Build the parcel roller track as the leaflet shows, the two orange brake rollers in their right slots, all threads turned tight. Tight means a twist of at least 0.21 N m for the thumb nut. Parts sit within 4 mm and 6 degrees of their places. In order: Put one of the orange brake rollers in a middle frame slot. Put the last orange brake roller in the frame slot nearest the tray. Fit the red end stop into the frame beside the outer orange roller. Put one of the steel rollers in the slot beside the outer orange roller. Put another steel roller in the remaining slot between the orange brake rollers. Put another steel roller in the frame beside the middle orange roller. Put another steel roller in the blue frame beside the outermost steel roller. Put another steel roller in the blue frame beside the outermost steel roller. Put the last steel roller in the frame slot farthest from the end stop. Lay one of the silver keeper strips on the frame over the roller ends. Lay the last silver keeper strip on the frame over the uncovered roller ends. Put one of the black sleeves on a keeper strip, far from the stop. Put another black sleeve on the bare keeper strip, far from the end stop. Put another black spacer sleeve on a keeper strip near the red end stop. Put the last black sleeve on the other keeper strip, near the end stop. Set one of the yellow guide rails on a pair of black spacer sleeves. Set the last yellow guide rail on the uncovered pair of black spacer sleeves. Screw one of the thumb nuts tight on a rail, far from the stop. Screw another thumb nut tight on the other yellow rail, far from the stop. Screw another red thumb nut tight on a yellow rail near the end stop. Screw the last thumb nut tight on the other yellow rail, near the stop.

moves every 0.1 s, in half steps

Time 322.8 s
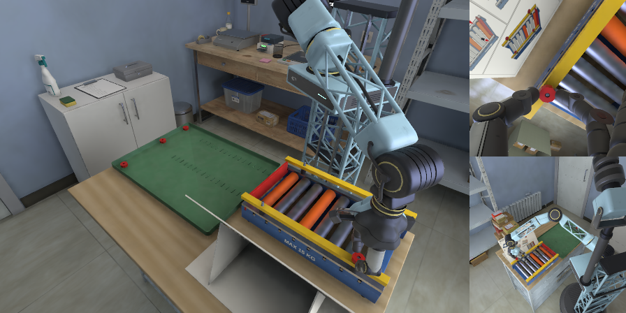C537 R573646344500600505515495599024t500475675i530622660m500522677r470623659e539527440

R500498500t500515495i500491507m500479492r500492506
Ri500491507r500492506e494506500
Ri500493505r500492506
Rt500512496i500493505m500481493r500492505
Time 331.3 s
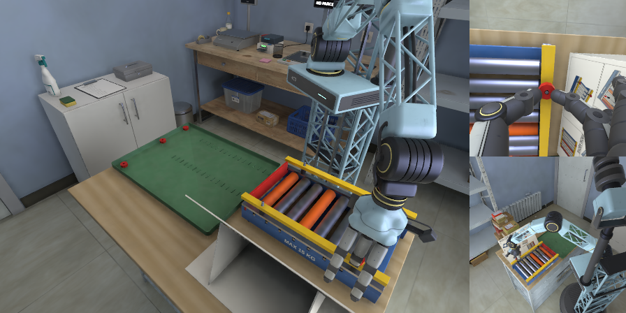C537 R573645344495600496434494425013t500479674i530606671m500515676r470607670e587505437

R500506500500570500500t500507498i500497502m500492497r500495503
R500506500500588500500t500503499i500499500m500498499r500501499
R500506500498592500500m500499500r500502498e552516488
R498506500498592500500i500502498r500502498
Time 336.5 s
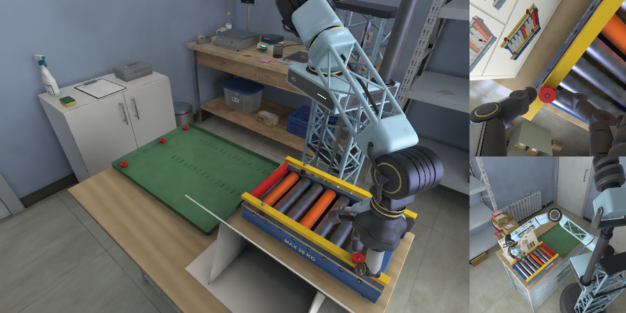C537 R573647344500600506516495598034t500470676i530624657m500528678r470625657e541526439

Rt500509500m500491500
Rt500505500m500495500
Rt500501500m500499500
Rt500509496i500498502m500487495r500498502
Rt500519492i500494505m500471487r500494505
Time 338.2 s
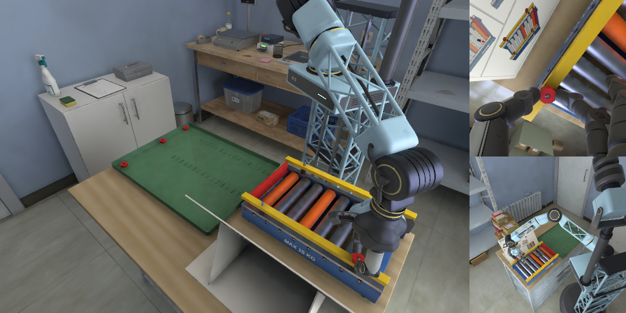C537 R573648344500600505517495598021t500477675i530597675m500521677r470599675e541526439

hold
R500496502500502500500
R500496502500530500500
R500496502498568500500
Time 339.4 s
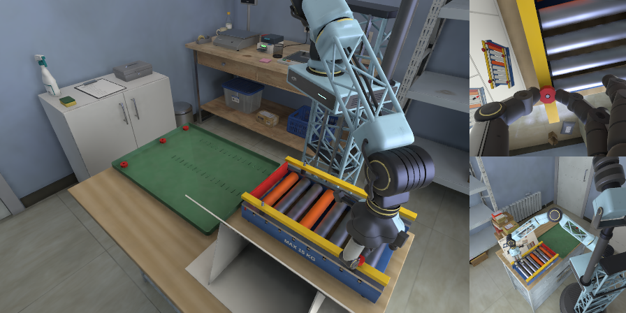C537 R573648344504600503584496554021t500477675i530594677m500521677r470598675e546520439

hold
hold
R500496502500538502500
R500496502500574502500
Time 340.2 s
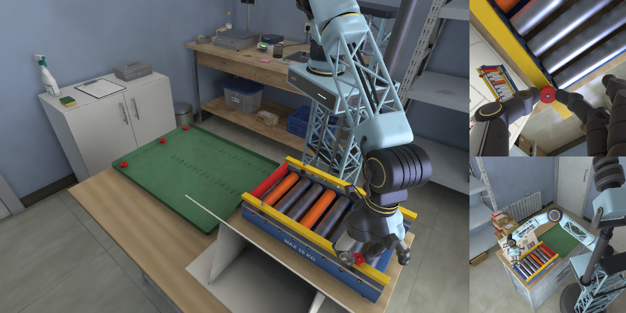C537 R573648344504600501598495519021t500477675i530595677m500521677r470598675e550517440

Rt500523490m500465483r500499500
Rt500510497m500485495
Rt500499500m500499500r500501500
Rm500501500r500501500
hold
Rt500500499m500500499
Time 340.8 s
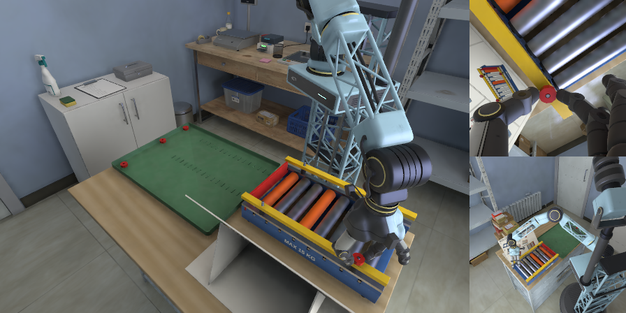C537 R573647344505600501598495519026t500474676i530595677m500524678r470598676e550516440

Rt500498499m500501499
Rt500496499m500503499
hold
Rt500498500i500506497m500502500r500505497
R500500500500498500500t500499501i500517491m500501501r500514491
R500500500500474500500i500520488m500501501r500520487
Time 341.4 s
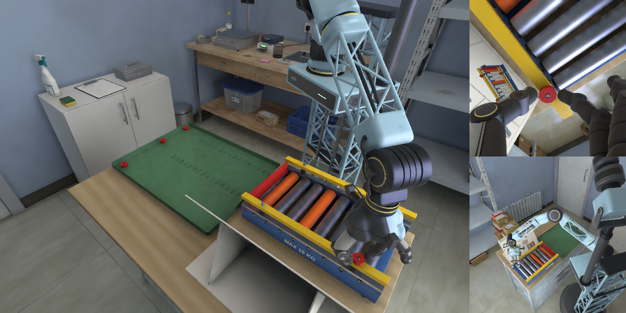C537 R573647344504600501598495521033t500471675i530605671m500527678r470606671e550517440

R500500500500442500500i500519487
R498500501502424500500i500514490r500513490
R500500500502420500500i500510492r500508493
R502498499500422500500
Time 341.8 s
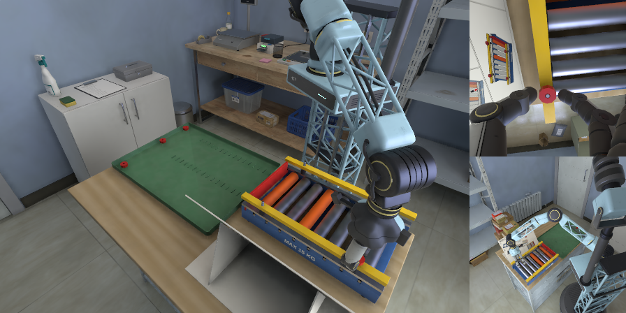C537 R573647344503600504571495570033t500471676i530622659m500527678r470622659e546521439

R500500500500424500500t500501500i500503497m500499500r500503497
R500500502500448500500t500504500m500496500
Rt500508500m500492500
R502498500500498500500t500505500m500495500
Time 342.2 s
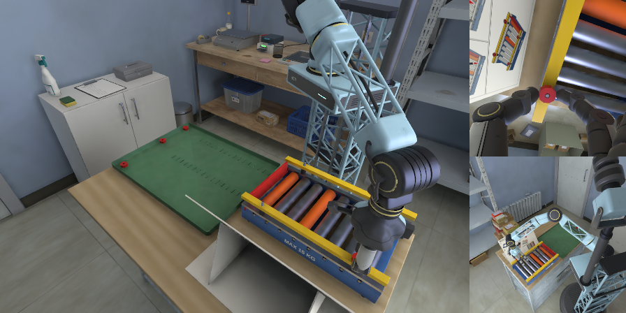C537 R573647344502600505546495589027t500474676i530624657m500524678r470624657e543523439

R500500500t500501500m500495500
Rt500508497i500498502m500488496r500499502
Rt500518493i500494505m500473488r500496504
Rt500527487i500493506m500460478r500493506
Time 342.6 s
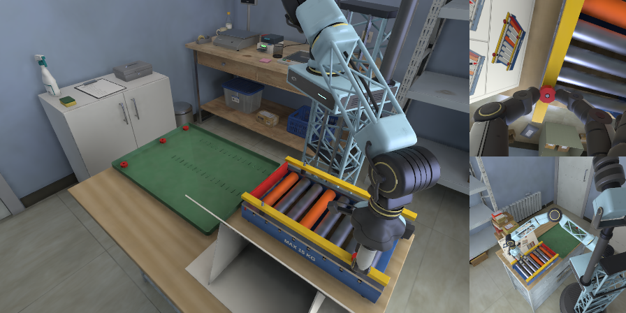C537 R573647344502600505546495588022t500476675i530621660m500521678r470622659e543524439

Rt500527488i500492506m500460478r500493506
Rt500527488i500492506m500460478r500492506
Ri500492506r500492506
Ri500492505r500492506
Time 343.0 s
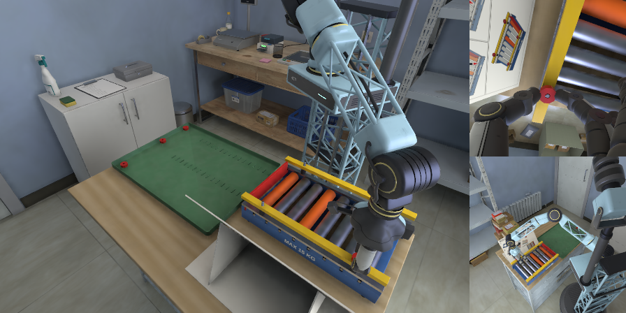C537 R573647344502600505547495588021t500477675i530612667m500521677r470613666e543524439

Ri500492505r500492505
R500498502500502500500i500492505r500492505
R500498502500532500500i500492505r500493504
R500498502500568500500i500492504r500493504
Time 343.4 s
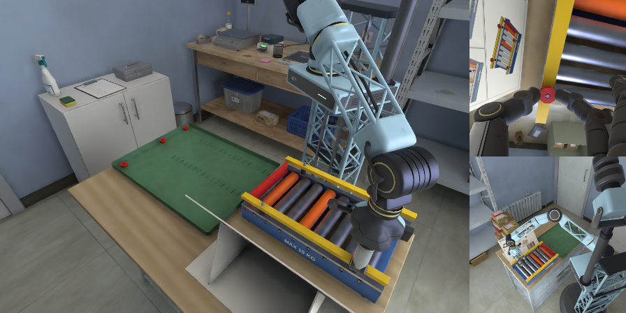C537 R573647344502600504560495580021t500477675i530602673m500521677r470604672e544523439

R500498502500570500500i500493504r500494503
R500498500500540500500i500494503r500495502
hold
Rr500496502
hold
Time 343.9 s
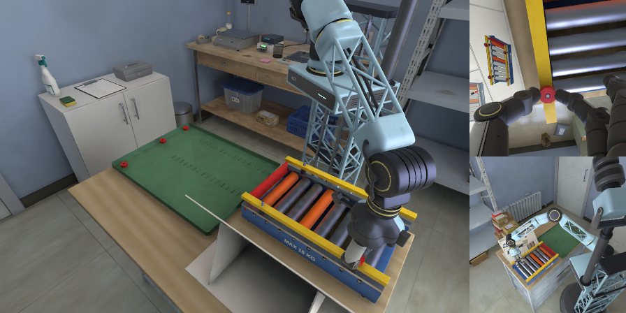C537 R573647344503600504578495563021t500477675i530595676m500521677r470597675e546521439

R500498502498520500500
R500498502498556500500
R500498502500578500500
R500498500500556500500
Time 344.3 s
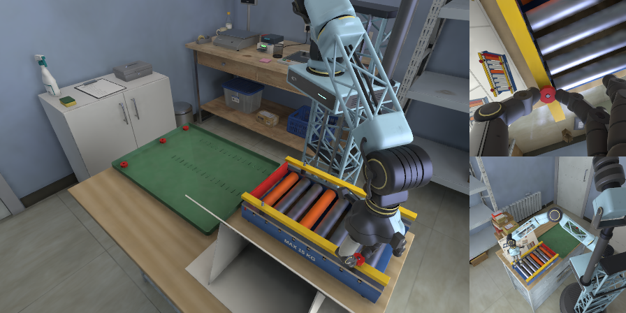C537 R573647344505600502594495534021t500476675i530595676m500521677r470595676e549518440

R500498502500524500500
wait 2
Rt500521492m500468485
Rt500507498m500488497
Rt500499500m500500501
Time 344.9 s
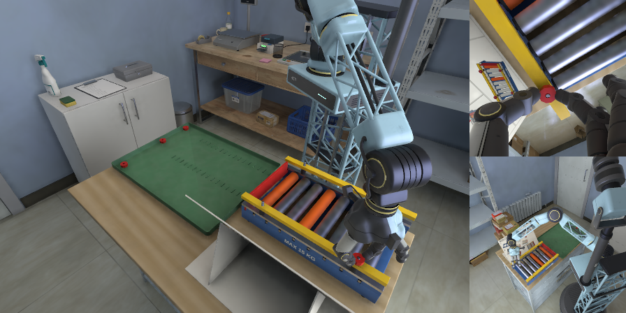C537 R573647344505600501596495526022t500476675i530595676m500522678r470595676e549517440

Rm500501500
Rt500500499
Rt500500499m500500499
Rt500498499m500501499
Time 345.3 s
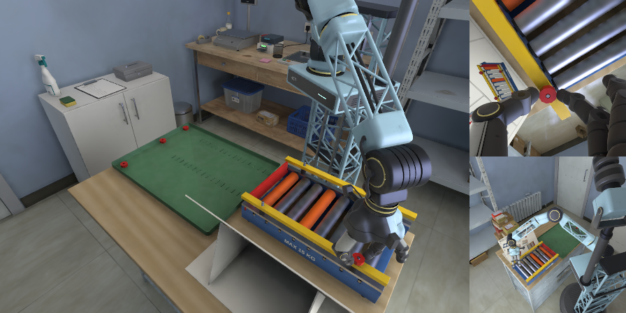C537 R573647344505600501597495524028t500473675i530595676m500524678r470595676e549517440

Rt500498500
R500496500
R498476500
R496456501t500499500m500502500
R486440513500506500500t500496500i500514492m500505500r500514492
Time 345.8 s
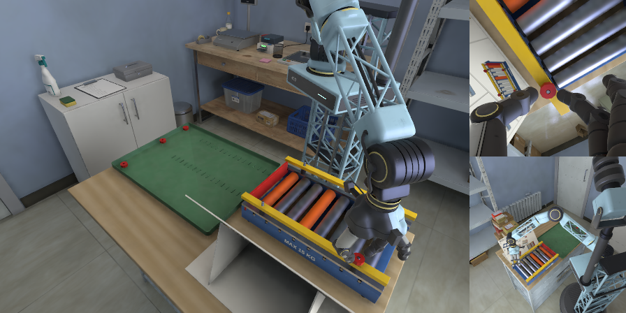C537 R572642344505600501597495524030t500472675i530595676m500525678r470595676e550514441

R471438532500514500500i500517491r500522487
R443456562500526500500t500496501i500517490r500523486
R418482589500536500500i500516489r500515489
R405496598500542500500i500512491m500501500r500509493
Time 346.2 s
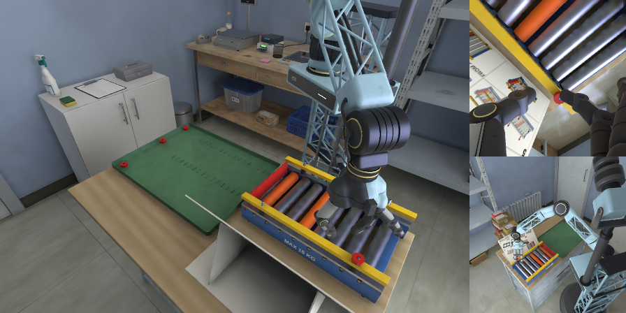C537 R561634356504600500600496506038t500468676i530615665m500530678r470619662e545501453

R407498600500544498500i500509492r500505495
R409498601502544499500r500504497
R406500602502544500500i500504496
R407500600502544500500i500505496r500504496
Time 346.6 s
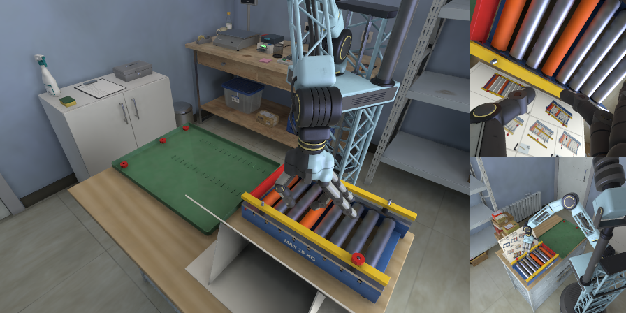C537 R541633378504600498596495473039t500468676i530620662m500530678r470622660e539490468

R407500600502544499500r500503497
R407498600500542498500r500503497
R407500600500542500500r500504496
R407498598502544500500r500504496
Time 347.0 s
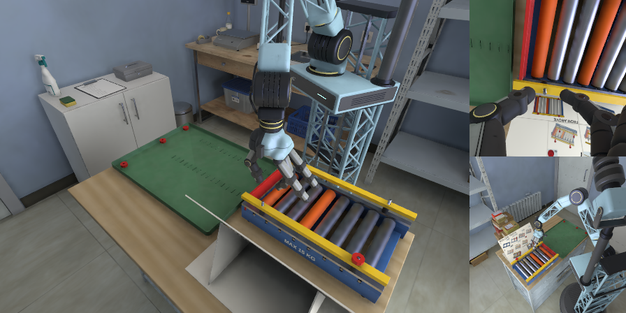C537 R520633400504600496582494443039t500468676i530625657m500530678r470622659e535483482

R407500598502544500500
R407500600502542500500
R407500600500542500500
R407500600500544500500
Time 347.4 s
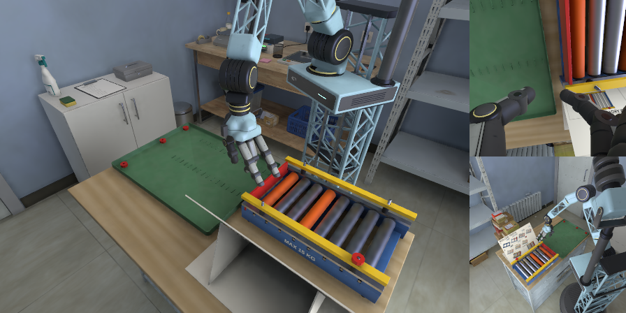C537 R500633421503600495559494419039t500468676i530625657m500530678r470622659e531479495

R409500601502544500500
R407498598502542500500
R407500598500542500500
R407500600500544500500
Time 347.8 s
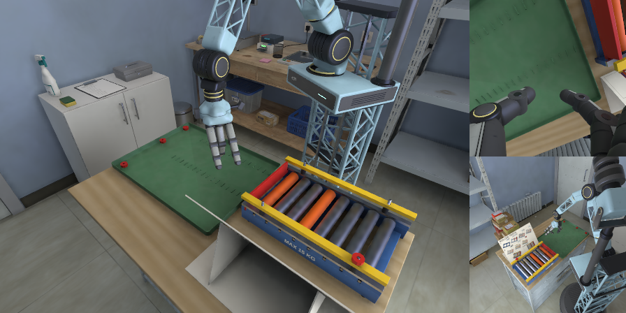C537 R479633443502600495530494405039t500468676i530625657m500530678r470622659e527477505

R409500601502544500500
R409500599502544500500
R407500598502542500500
R407500600500542502500
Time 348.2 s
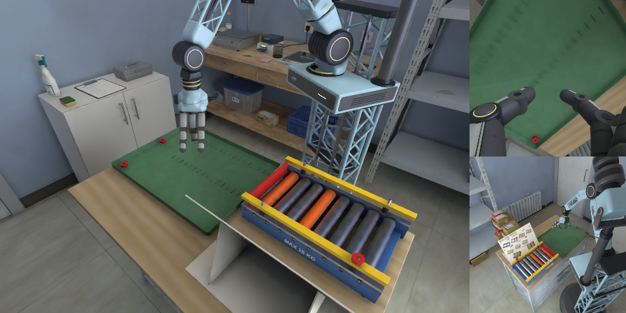C537 R462633462501600495500495400039t500468676i530625657m500530678r470622659e521478514

R407500598500544502500
R409500599502544500500
R409500601502544500500e472518522
R407500600500542502500e469522523
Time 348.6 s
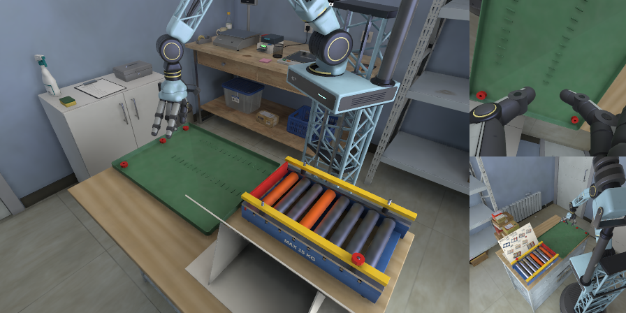C537 R439634486499600495464495407039t500468676i530625657m500530678r470622659e515482521

R409500599500542502500e467526525
R409504599502544500500e463532526
R413512591502542500500e459536523
R430540573500532502500e452546517
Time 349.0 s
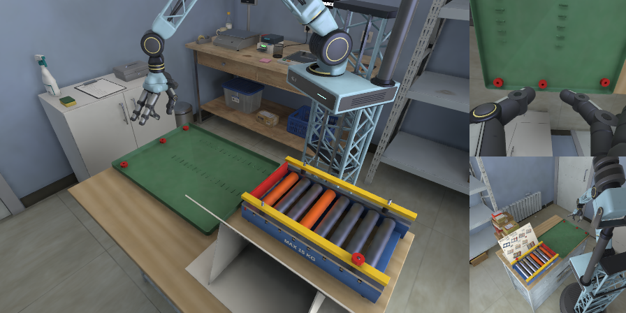C537 R419635507497600496436495423039t500468676i530625657m500530678r470622659e506489527

R452568550500520502500
R477586525501510502500
R494586507501504502500
R502572499
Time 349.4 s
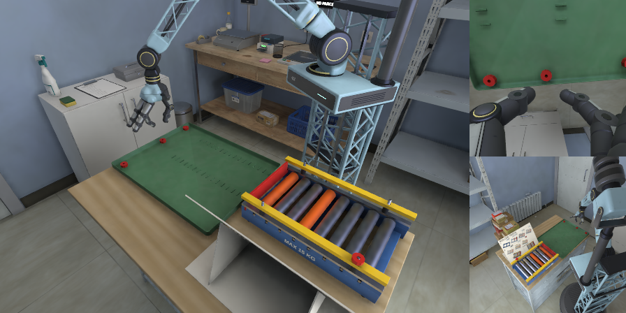C537 R412651514497600496428495431039t500468676i530625657m500530678r470622659e496501528

R503552497
R502526499
R502508499
hold
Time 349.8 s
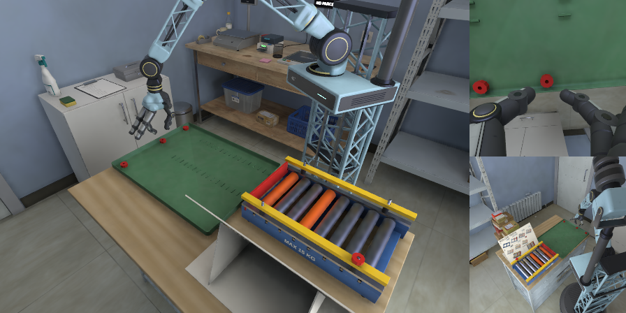C537 R412658514496600496428495431039t500468676i530625657m500530678r470622660e493504527

hold
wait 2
R500500500
R500502498
hold
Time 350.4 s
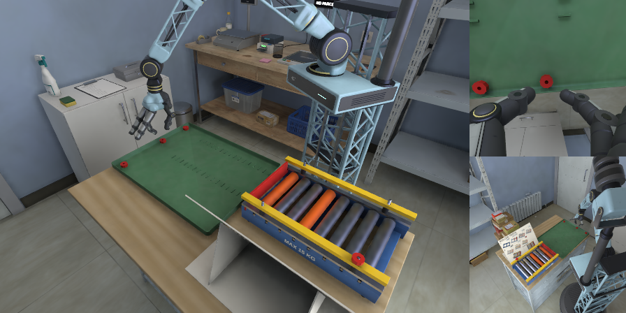C537 R412658514496600496428495430039t500468676i530625657m500530678r470622660e493504527

hold
hold
R500514502
R498530501
R498538500
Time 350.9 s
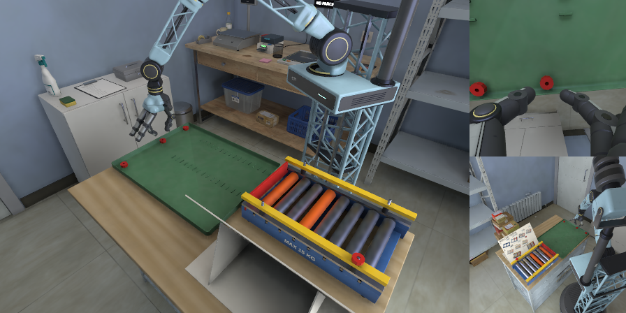C537 R412662514496600496428495430039t500468676i530625657m500530678r470622660e492507527

R500538500
R500534500
R500530500
R500526500
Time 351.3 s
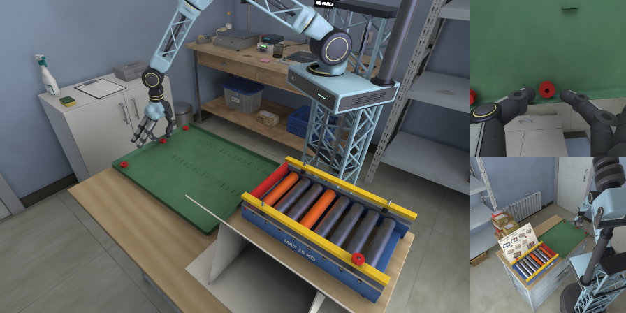C537 R412669514496600497428495430039t500468676i530625657m500530678r470622660e489512527

R500520500
R500512500
hold
hold
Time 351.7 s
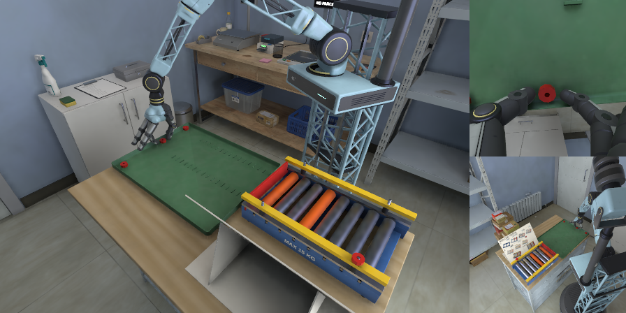C537 R412672514496600496428495430039t500468676i530625657m500530678r470622660e488514527

Rt500502500m500499501r500503497
Rt500505500m500496501
Rt500505500m500495500
Rt500505500m500494500
Rt500505500m500494500
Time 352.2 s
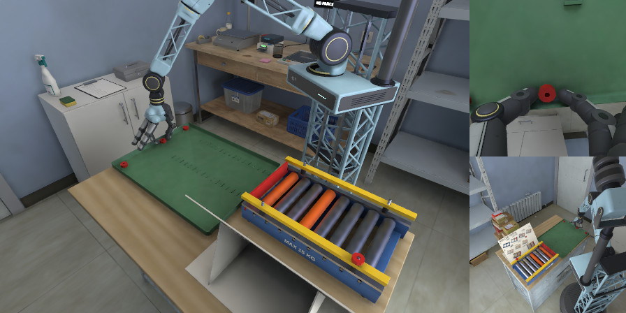C537 R412672514496600496428495430030t500472676i530625657m500526678r470621660e488514527

Rt500505500m500495500
Rt500505500m500494500
Rt500505498i500499501m500491497r500503497
Rt500515494i500496503m500475489r500499500
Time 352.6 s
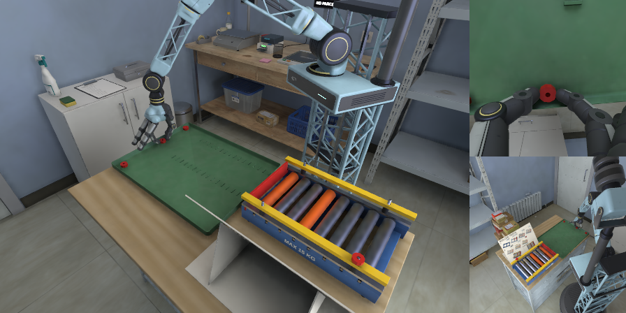C537 R412672514496600496428495430024t500475676i530625657m500523679r470621660e488513527

Rt500525488i500492506m500461479r500496503
Rt500527487i500493506m500459478r500494505
Rt500527487i500492506m500459478r500495504
Rt500527488i500492506r500496503
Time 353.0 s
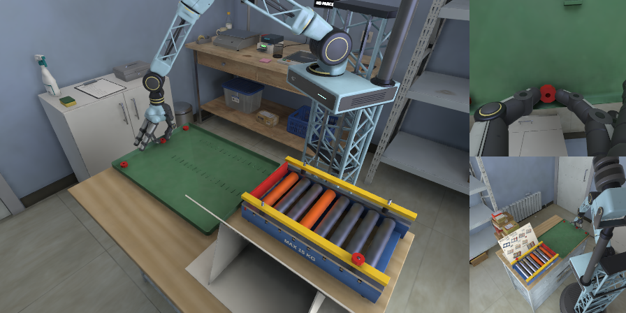C537 R412672514496600496428495430021t500477675i530618663m500521678r470613667e488514527

Ri500492506
Ri500492505r500497502
R500496500i500492505
R500478500i500493504
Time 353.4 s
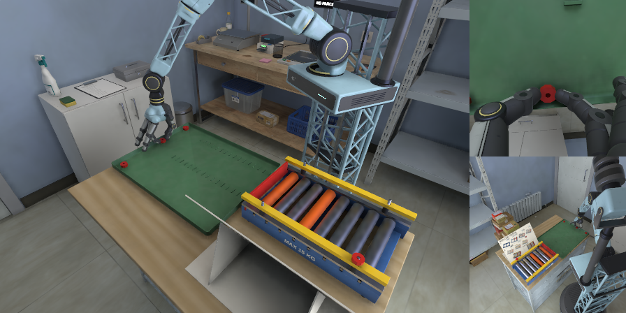C537 R412672514496600496428495430021t500477675i530606671m500521678r470609670e488513527

R502454500i500493504r500499501
R502426500
R500404500
R505386497500496500500i500497501
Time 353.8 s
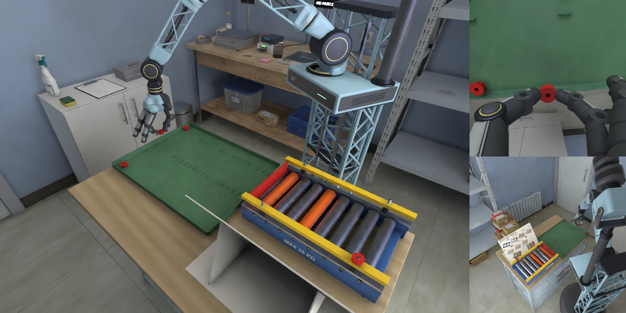C537 R412657514496600496428494430021t500477675i530600674m500521678r470607671e494504527

R515378491500490498500
R547394471500474498500i500497501
R581424450500454498500i500497501
R603462437500440498500
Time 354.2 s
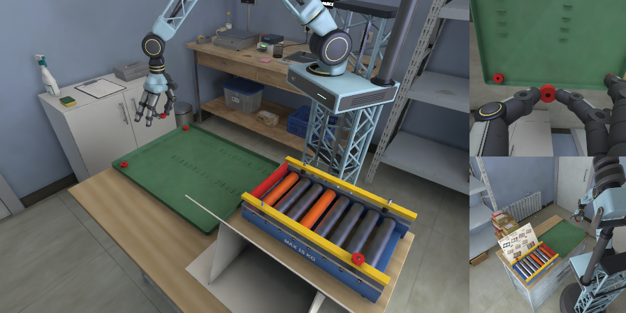C537 R422635508496600496444494418021t500477675i530596676m500521678r470606672e508487529

R613488429500436498500
R617502429500434498500
R618500427500432498500
R618500427499432498500
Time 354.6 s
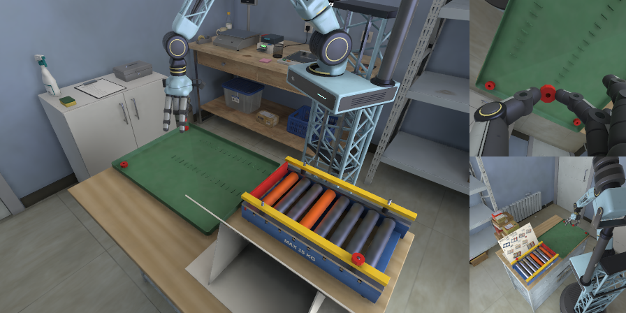C537 R447634493498600495490495401021t500477675i530595676m500521678r470606672e518478528

R617500429499432498500
R617502428500432498500
R618500427500432498500
R618500427500434498500
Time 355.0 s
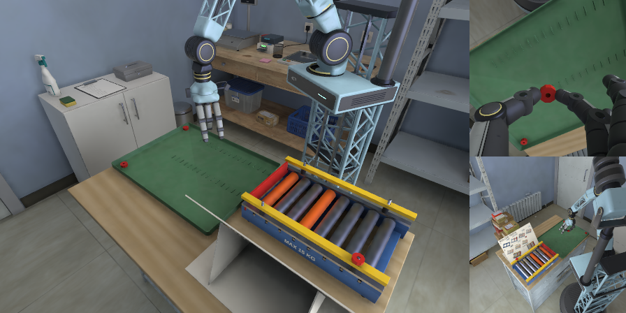C537 R472634477501600496540495409021t500477675i530595676m500521678r470606672e526473525

R615500428499434498500
R615500428499434498500
R615500428500432498500e524490469
R617500428500432498500e523492465
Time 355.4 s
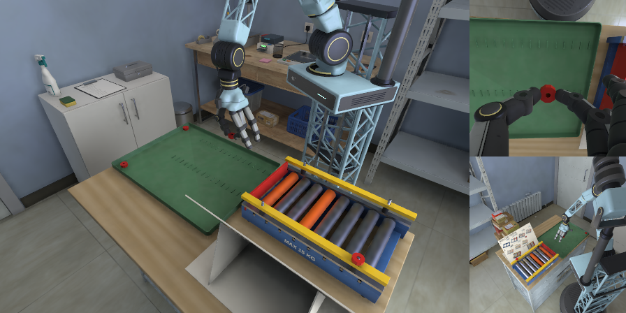C537 R498634462503600497580496440021t500477675i530595676m500521678r470606672e532470519

R617500428499434498500
R615500430499434498500
R615500428500434498500
R617500428500434498500
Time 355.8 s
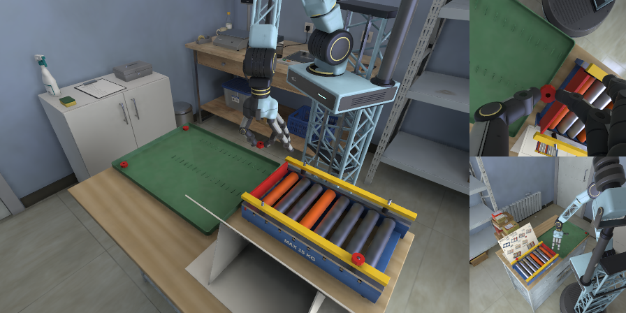C537 R523634446505600500599495487021t500477675i530595676m500521678r470606672e536469511

R617500428499434498500
R615500430499434498500
R615500428498434500500
R618500427500434500500
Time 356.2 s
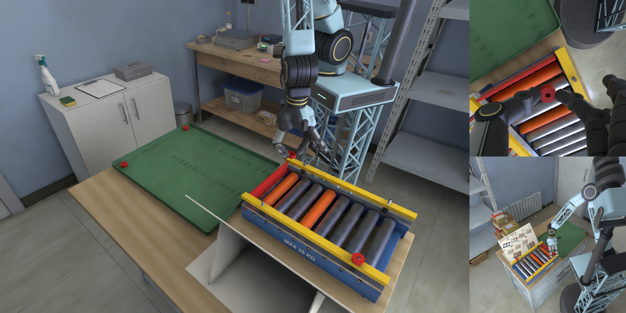C537 R549634431504600502593495537021t500477675i530595676m500521678r470606672e539472499

R617500428500434498500
R615500428499434498500
R615500430499434498500
R617500428498434500500e518536422
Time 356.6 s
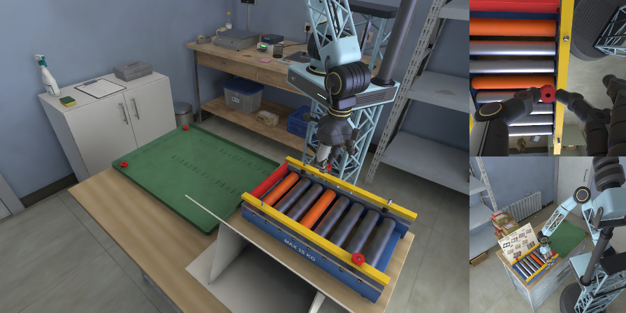C537 R574634415503600504563494577021t500477675i530595676m500521678r470606672e540479483

R617500428498434500500e522540419
R617500430498434500500e522546419
R612500431499436498500e524550420
R600506439499442498500e527550424
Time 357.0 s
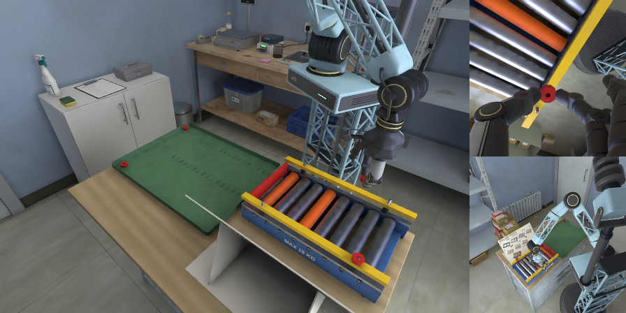C537 R599634400501600505518494598021t500477675i530595676m500521678r470606672e545489466

R585514451498452500500e527548433
R555526469498468500500
R531530483498484500500
R512520495498494500500
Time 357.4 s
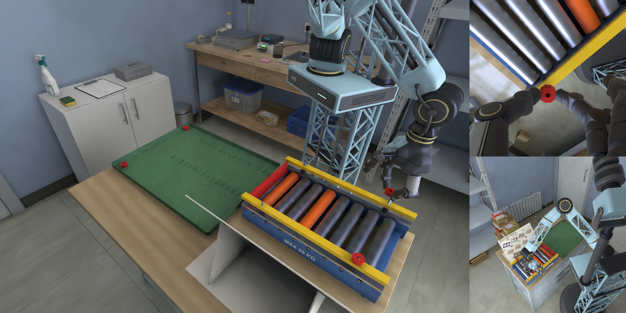C537 R612638392500600506493494600021t500477675i530595676m500521678r470606672e550498454

R502506499
hold
R498500501
hold
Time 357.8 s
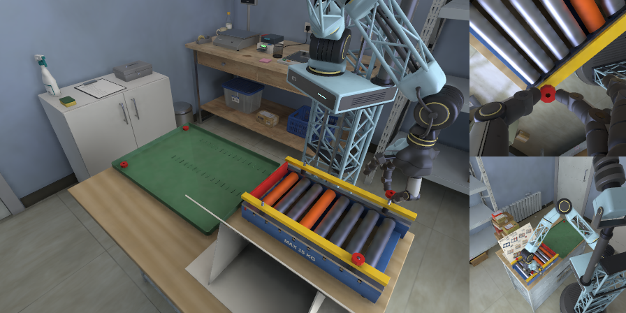C537 R613640392500600505491495599021t500477675i530595676m500521678r470606672e550498453

hold
hold
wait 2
R500504502502500499500
R502508500505500495500
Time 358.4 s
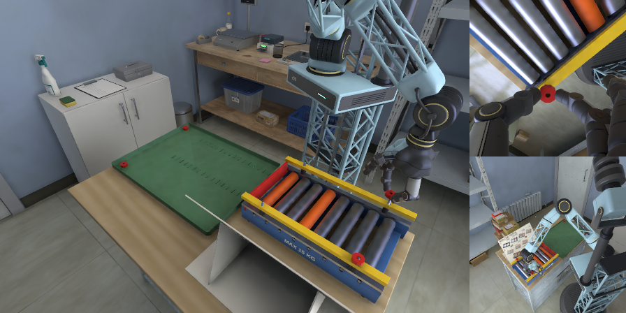C537 R613640392501600506491494599021t500477675i530595676m500521678r470606672e549499453

R504512501
R506514501502500499500
R510512502
R508510502
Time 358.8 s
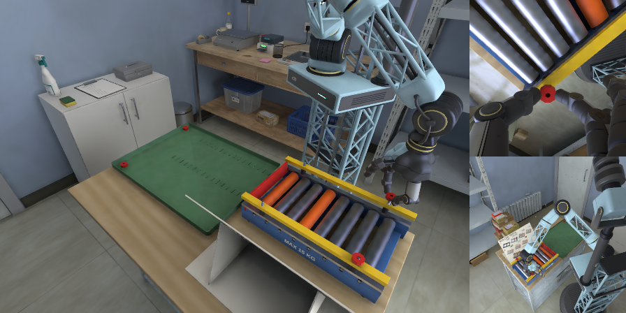C537 R615643392502600508491492599021t500477675i530595676m500521678r470606672e549502451

R502508500
R500506502
hold
hold
